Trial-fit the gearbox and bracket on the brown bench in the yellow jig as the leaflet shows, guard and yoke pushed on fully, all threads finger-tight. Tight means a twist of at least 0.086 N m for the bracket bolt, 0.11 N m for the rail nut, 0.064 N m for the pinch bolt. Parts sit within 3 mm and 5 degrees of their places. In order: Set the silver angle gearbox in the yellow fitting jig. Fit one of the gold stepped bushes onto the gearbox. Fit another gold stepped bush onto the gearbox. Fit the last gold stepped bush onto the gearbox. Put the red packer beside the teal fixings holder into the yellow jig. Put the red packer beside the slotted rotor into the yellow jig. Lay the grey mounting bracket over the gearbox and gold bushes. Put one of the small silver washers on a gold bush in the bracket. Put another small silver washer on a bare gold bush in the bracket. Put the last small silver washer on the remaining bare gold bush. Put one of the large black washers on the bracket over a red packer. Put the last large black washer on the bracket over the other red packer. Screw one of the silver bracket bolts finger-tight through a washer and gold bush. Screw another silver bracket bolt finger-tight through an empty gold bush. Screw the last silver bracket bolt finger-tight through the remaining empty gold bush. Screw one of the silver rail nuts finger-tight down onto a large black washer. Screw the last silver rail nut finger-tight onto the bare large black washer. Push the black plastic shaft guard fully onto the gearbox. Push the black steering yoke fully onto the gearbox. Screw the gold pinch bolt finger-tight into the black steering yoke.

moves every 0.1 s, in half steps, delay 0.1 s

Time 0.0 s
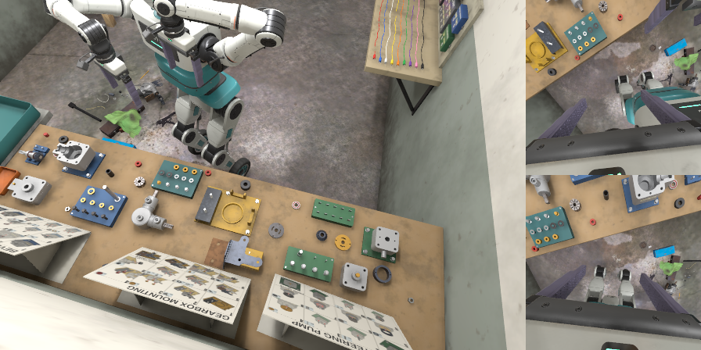C562 R375716447500600500421500561128e323660501 L437693450500600500421500561128e510641445

hold
R500494500 L500494500
R500480500e500482500 L500480500e500482500
R500464500e500464500 L500464500e500464500
R500454500e500456500 L500456500e500456500
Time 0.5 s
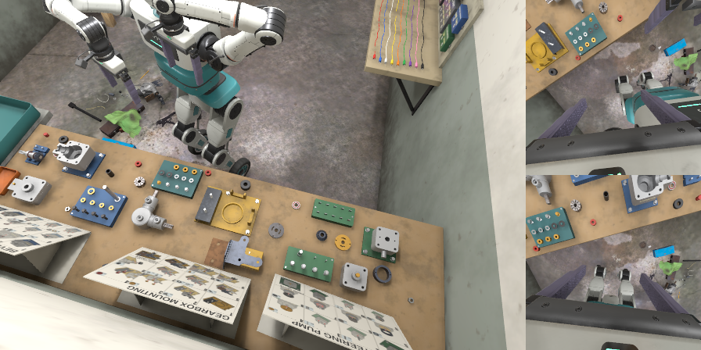C562 R375713447500600500421500561128e323659501 L437690450500600500421500561128e510639446

R500456500e500458500 L500456500e500458500
R500464500e500460500 L500464500e502460499
R500480500e499474498 L500480500e502472499
hold
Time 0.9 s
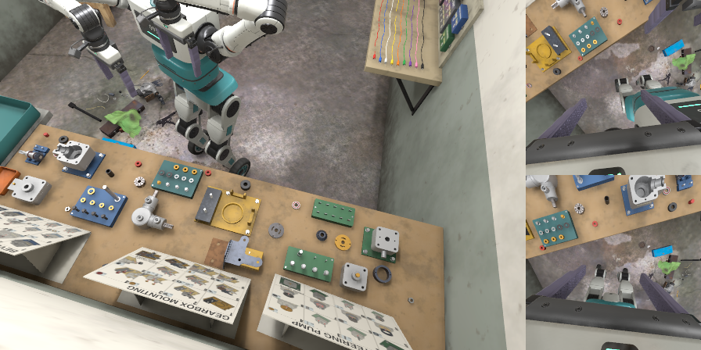C562 R375704447500600500421500561128e324649501 L437681450500600500421500561128e510630446

hold
hold
hold
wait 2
L497500502501498502500
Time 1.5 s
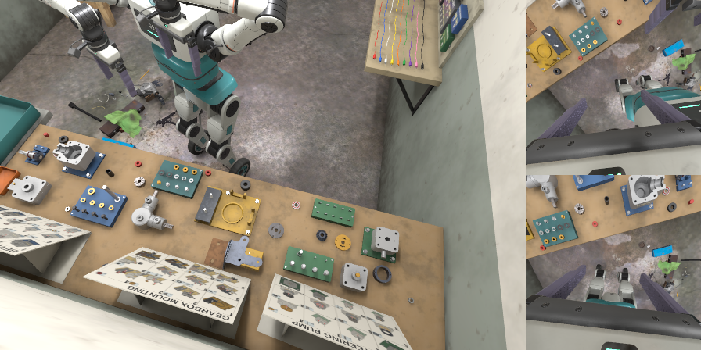C562 R375704447500600500421500561128e323648501 L437681450500600500421500561128e511629446

L492502503505494504500
L488504503508490509500
L482504505512486511500e511512498
L477504505514482515500e513512501
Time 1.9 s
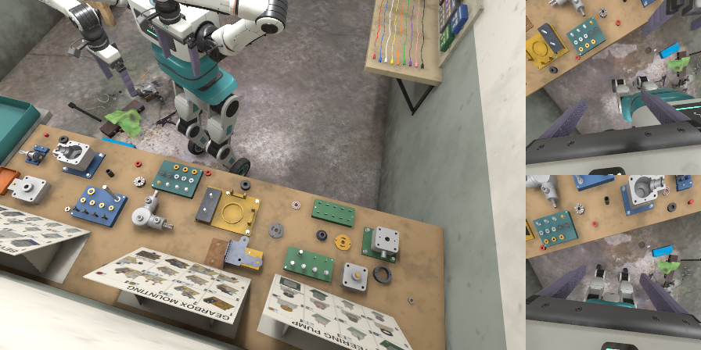C562 R375704447500600500421500561128e323648501 L435681450496600503419495558128e511630445

L470504505518478517500e516514499
L464502504520474520500e517518497
L459498502524470523500e518522495
L453494501530466526500e520526494
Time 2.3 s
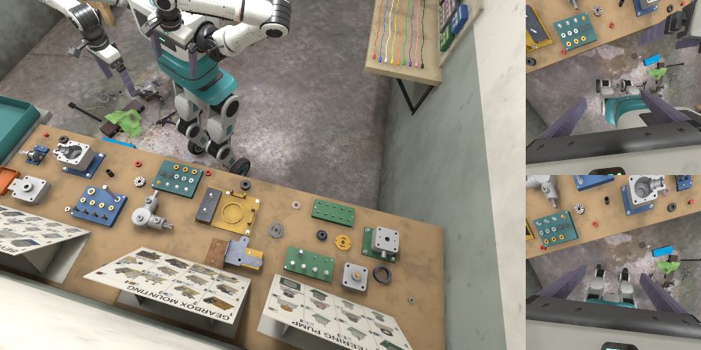C562 R375704447500600500421500561128e323648501 L429682451482597514412478542128e514633445

L448490497534464528500e522528493
L445486492537460529500e522532491
L442478487541456528500e522536491
L438472477547452529500e522538491
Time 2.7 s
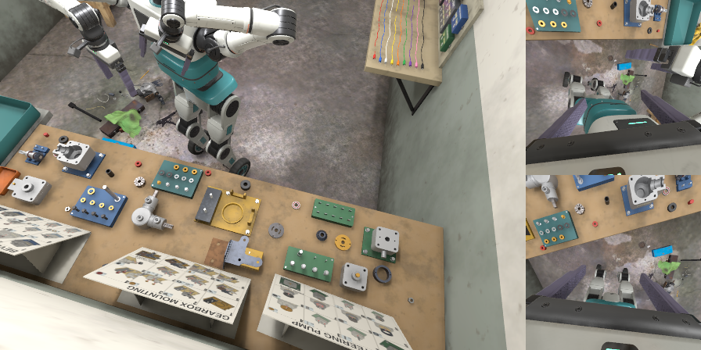C562 R375704447500600500421500561128e323648501 L418680451458586530412453508128e519639443

R500500500 L438466466551450529500e522540491
L441464455556448529500e523546488
L445462443563446529500e520550487
L450464428568446528500e519552485
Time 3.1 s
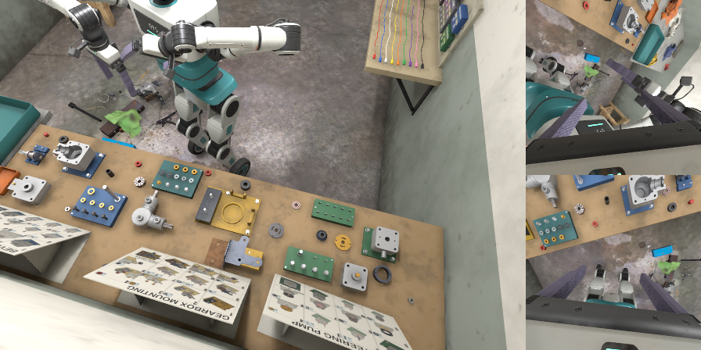C562 R375704447500600500421500561128e323648501 L405673444429560537430443456128e523647441

L455470415571446526500
L461480401576446523500
L467496391580446522500
L474514384584446520500e507558481
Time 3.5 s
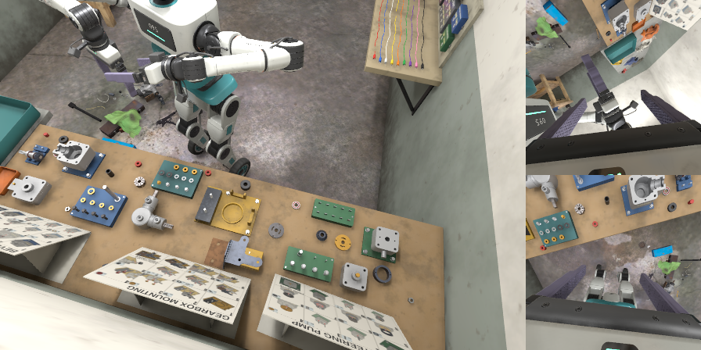C562 R375704447500600500421500561128e323648501 L395667425407525526467472410128e526659437

L482534381587446518500e502562480
L488556380592446515500e497556481
L493568381601446517500
L503560389607446520500
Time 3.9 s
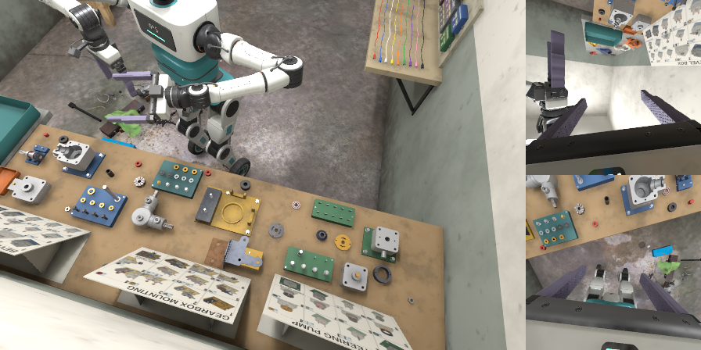C562 R375705447500600500421500561128e323648501 L390674400400504495506535407128e527672432

L516542409604448519500
L524530433594454518500
L527528452589458517500
L529532463586462517500
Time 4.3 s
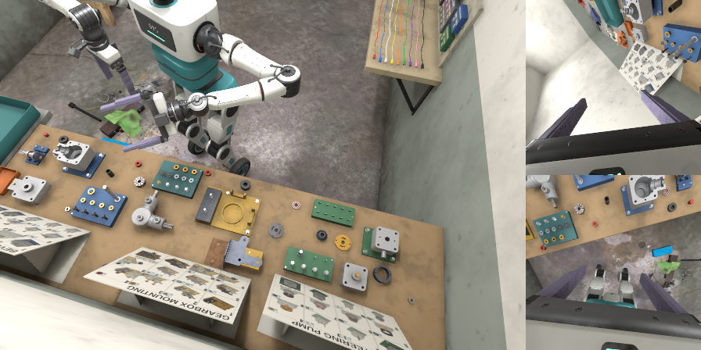C562 R375704447500600500421500561128e323648501 L393684380408507462522591465128e526677430

L529536475586464517500e501506497
L526534486590464519500e496514493
L523532492591464521500e493516488
L526538493594460518500
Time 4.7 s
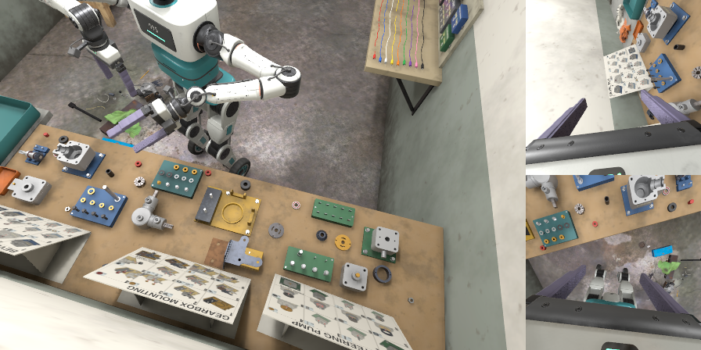C562 R375704447500600500421500561128e323648501 L399691374419527448509593535128e526678430

L536550489594454514500
L545564488585454503500
L552574489572454495500e481516477
Re500496500 L557576493562456487500e479508478
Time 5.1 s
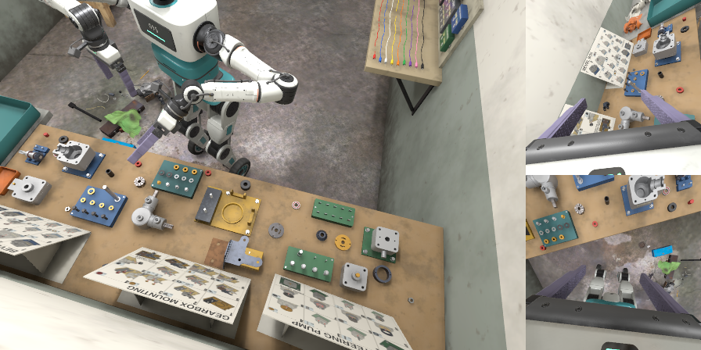C562 R375704447500600500421500561128e323648501 L406702372432555452480550584128e523683426

L558570499555460482500e477506474
L556560510551462480500e474508474
Re501498502 L556552517547464477500e473502477
L554540522542468476500e479500478
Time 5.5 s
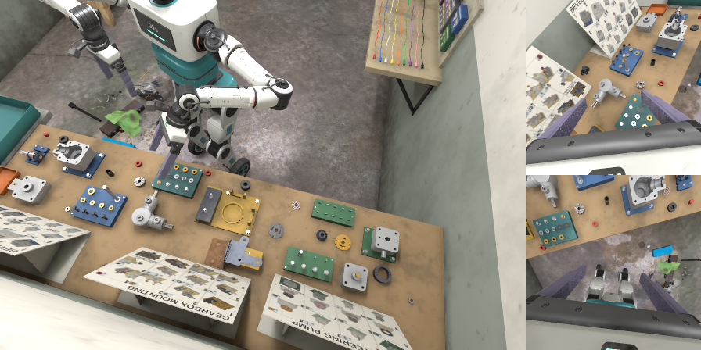C562 R375704447500600500421500561128e323648501 L419717372453580464456514589128e518684421

L551528525536470478500e480498480
L548522527533472477500e480494480
L545514526528476477500e482494483
L542508525524478478500e483494485
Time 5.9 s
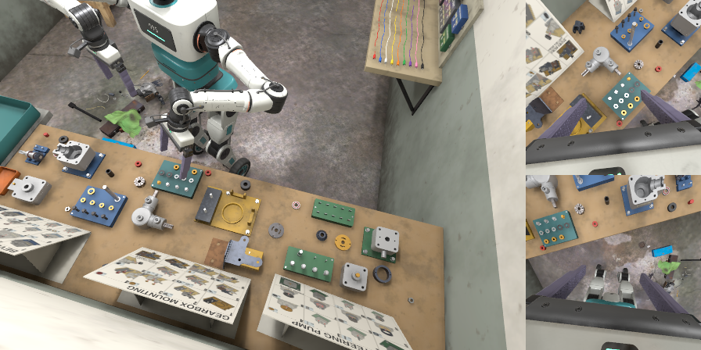C562 R375704447500600500421500561128e323648501 L430724377474595480437499578128e513683417

L538502523520482480500e484494486
Re501498502 L533498519517484482500e486492490
L530498517514486484500e489494493
L524494516510488486500e489494493
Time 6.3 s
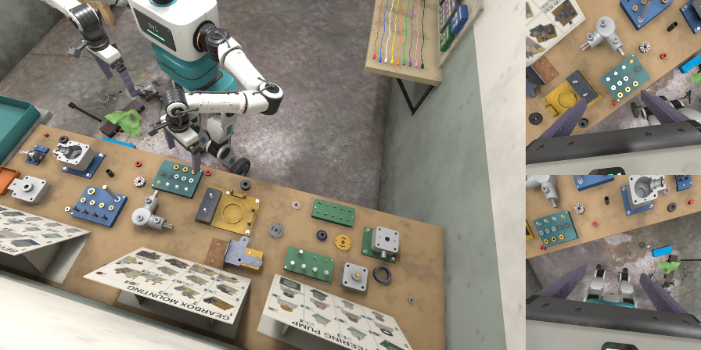C562 R375704447500600500421500561128e323647501 L438725382491599493426497567128e510682415

L517494513508492490500e492494495
L514496508505494492500e493492497
L509498504504498495500e496496498
hold
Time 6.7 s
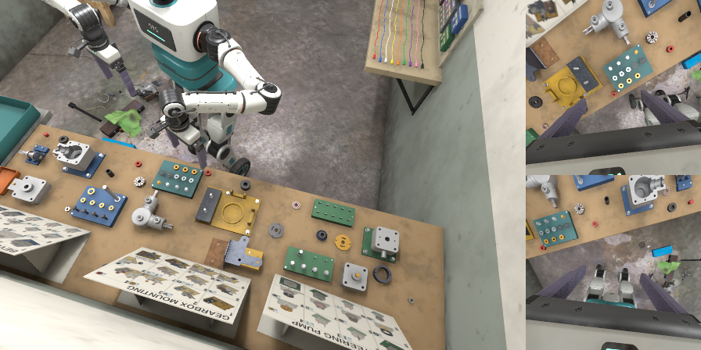C562 R375704447500600500421500561128e324647501 L443724385499600499421500562128e509680414

hold
hold
R503500501
R508502502500502496500
R518502503501504490500
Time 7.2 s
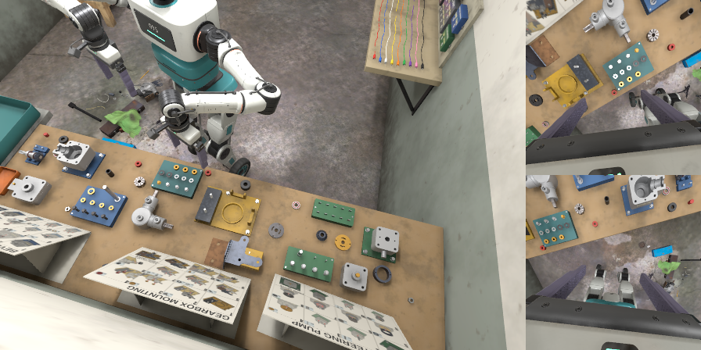C562 R375704447500600500421500561128e324647501 L443724385500600500421500562128e508680414

R527504505504504483500
R536502505504508476500e488512503
R549500507503510472500e485510507
R557496509505512466500e484512508
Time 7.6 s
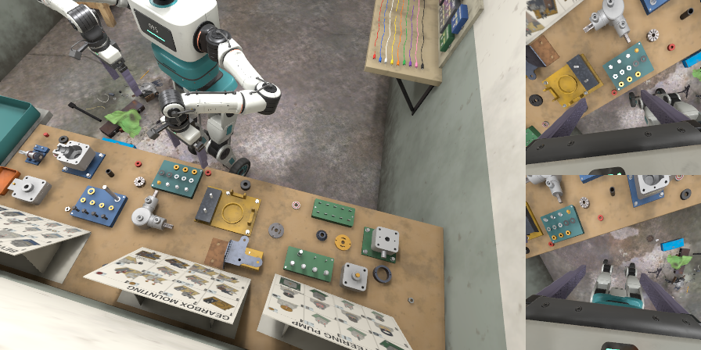C562 R381705448512599502424508565128e322650501 L443724385500600500421500562128e508680414

R566490508508516460500e480516510
R572480509511522453500e477520512
R577468506513524449500e475522513
R578454503517528444500e474526514
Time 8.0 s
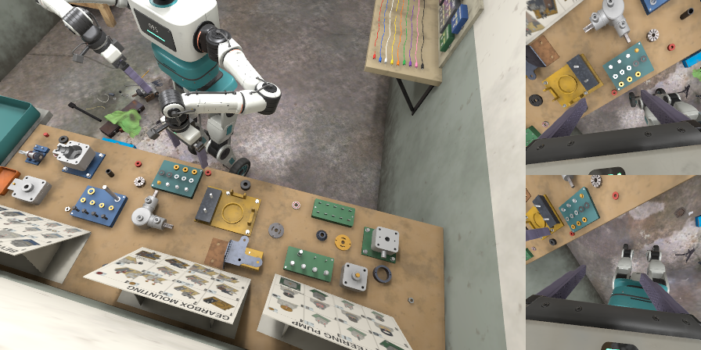C562 R395703450541591503438525574128e318653503 L443724385500600500421500562128e508680414

R576438497521532439500e471528518
R568422488523538436500e469530522
R554410477528542432500e471532521
R536398463536544430500e471536521
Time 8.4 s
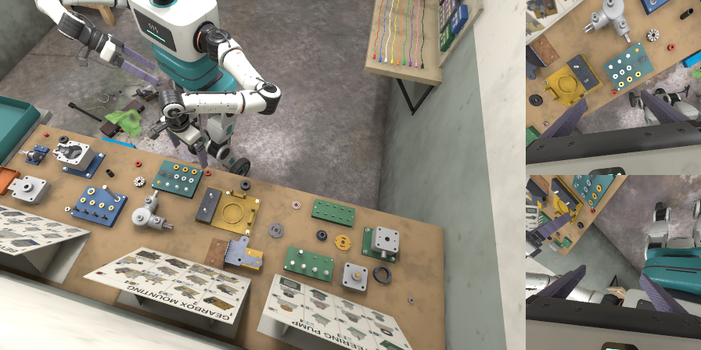C562 R411690449576565500472533590128e312658507 L443724385500600500421500562128e508680414

R515392448542548428500e472536523
R488392432547552425500e470536528
R459400420553554424500e470540531
R429418406561556424500e471542533
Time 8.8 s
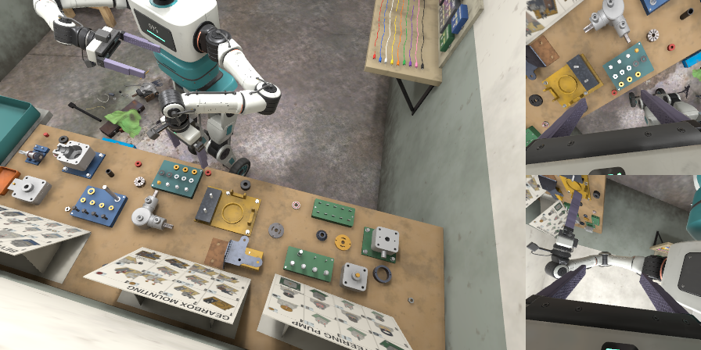C562 R415667438596519480519505598128e306665512 L443724385500600500421500562128e508680414

R399442396565556423500e474540533
R373476393570558423500e474542538
R355516398575558424500e477540538
R342558411580556424500
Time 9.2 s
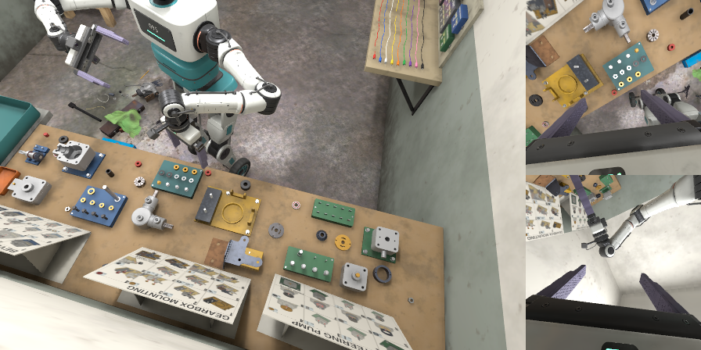C562 R394654416580487441542442570128e301673519 L443724385500600500421500562128e508680414

R336598428583556426500
R340632457584556428500e483538544
R348652487585556432500e482536547
R357658521582556439500
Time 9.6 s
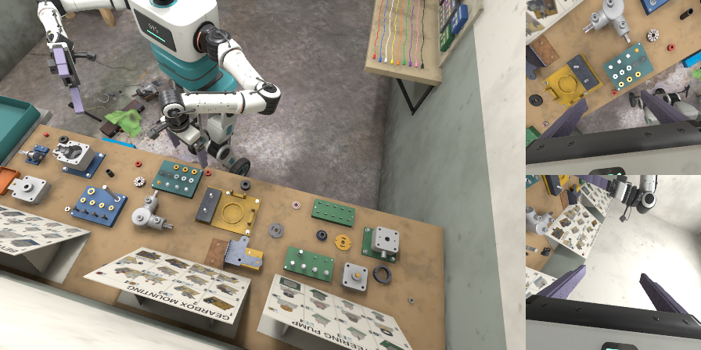C562 R359674401541500409511401505128e296680529 L443724385500600500421500562128e508680414

R366644549577556442500
R373622576571558448500e489500554
R384604597567558453500e490496556
R400590615562556456500e494494554
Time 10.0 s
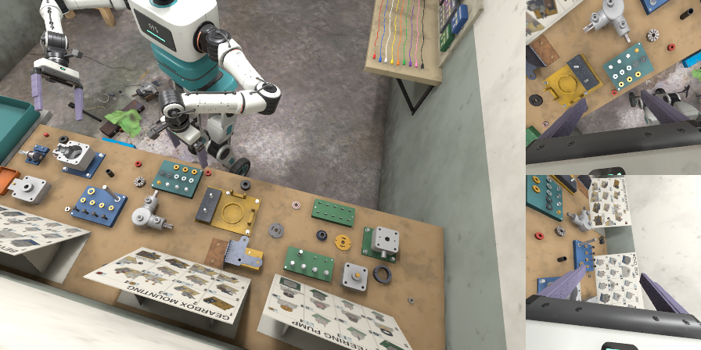C562 R329705411511543410458420457128e293684541 L443724385500600500421500562128e508680414

R418574628560554460500e494492551
R437564639557552464500e498494549
R455552647556548465500
R472542650553546469500
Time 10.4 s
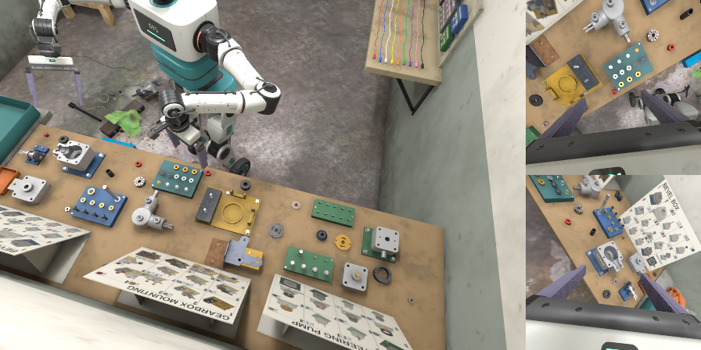C562 R311722439498577436419461455128e292683553 L443724385500600500421500562128e508680414

R485528649551542472500
R495516645549538473500
R498504639547536477500
R491496629543538482500
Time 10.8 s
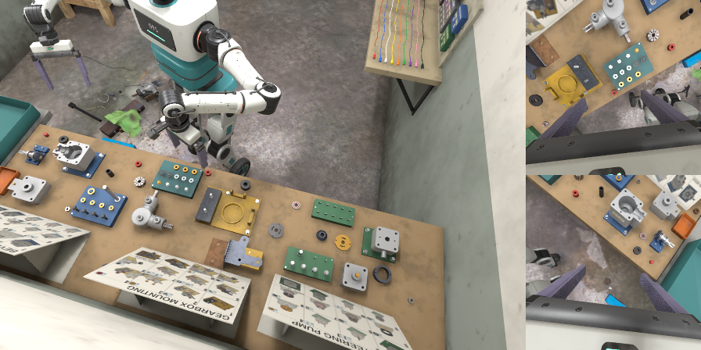C562 R307729471503595469403496477128e293681564 L443724385500600500421500562128e508680414

R478488615538546485500e507500533
R462484597531552492500e508504531
R448484571522554501500
R442486546515552505500
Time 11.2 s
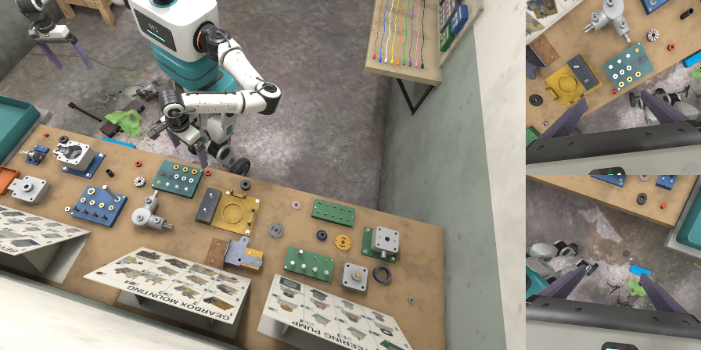C562 R303727497509599494401510512128e295681573 L443724385500600500421500562128e508680414

R443488529509548506500
R447492521505542508500
R454494517503536508500
R462494515502528506500
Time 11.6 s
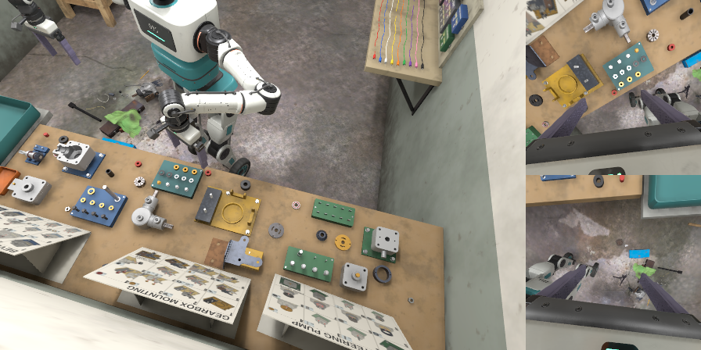C562 R291725505504600499412504547128e296680577 L443724385500600500421500562128e508680414

R473494510502520506500
R483498506500512504500
hold
R498500501500502500500
